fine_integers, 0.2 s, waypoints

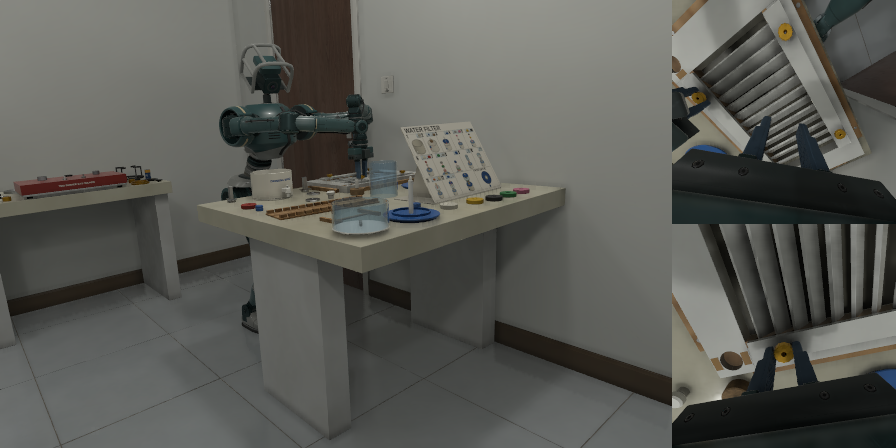R 529 66 800, 0 1 -100, 17 99 1, 24. L 401 200 911, 0 0 -100, -56 83 0, 36. Base. Camera 1787 -1557 1055, -64 73 -22, 76 65 -6
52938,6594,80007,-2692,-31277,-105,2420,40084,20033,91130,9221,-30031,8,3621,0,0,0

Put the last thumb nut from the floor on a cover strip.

52932,6577,79649,-2697,-31285,-105,0,40083,20028,91134,9220,-30032,9,3621,-27,-5,-1
